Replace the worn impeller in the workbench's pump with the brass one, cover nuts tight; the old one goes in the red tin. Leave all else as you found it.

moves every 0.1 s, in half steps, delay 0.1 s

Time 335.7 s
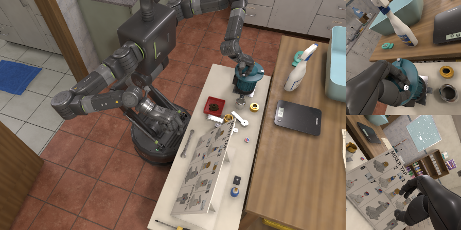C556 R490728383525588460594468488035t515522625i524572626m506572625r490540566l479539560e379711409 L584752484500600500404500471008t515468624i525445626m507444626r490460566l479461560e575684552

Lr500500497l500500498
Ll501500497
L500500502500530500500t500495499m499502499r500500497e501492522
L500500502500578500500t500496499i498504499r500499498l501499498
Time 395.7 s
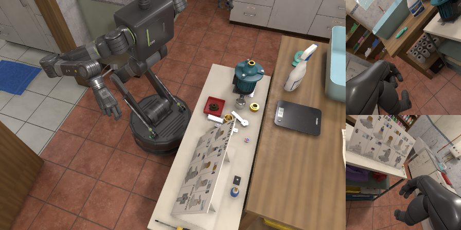C556 R425734415501599484561487422035t515522625i524572626m506572625r490540566l479539560e346717476 L575746624508600504416505554012t517472606i517434608m507457574r491460566l479461560e491739658

B475530509
B483521506
B492510503
hold
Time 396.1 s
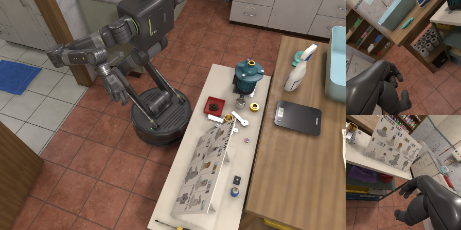C556 R430734433501599484564487424035t515522625i524572626m506572625r490540566l479539560e349716490 L574747645508600504414505551012t517472606i517434608m507457574r491460566l479461560e489738676

hold
hold
hold
hold
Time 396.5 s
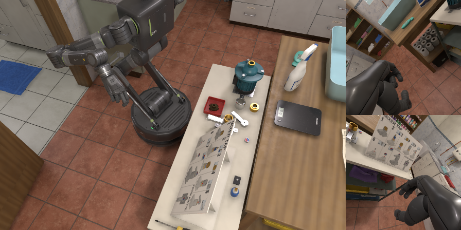C556 R430735431501599485564487424035t515522625i524572626m506572625r490540566l479539560e349716491 L574746644508600505414504551012t517472606i517434608m507457574r491460566l479461560e488738677

hold
hold
hold
hold
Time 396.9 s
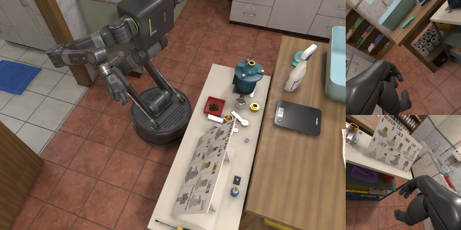C556 R430734432501599484564487424035t515522625i524572626m506572625r490540566l479539560e349716491 L574747646508600504414504551012t517472606i517434608m507457574r491460566l479461560e488739677

hold
hold
hold
L504496499
L507492497
